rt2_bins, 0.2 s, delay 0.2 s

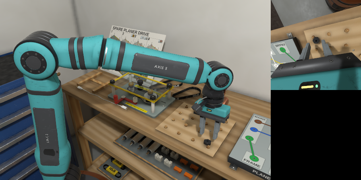R 340 -532 61, -13 -5 -99, 21 97 -7, 39. Camera -297 -589 612, 75 42 -51, 46 -89 -5

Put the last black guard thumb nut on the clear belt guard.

0 128 129 128 128 128 128 165
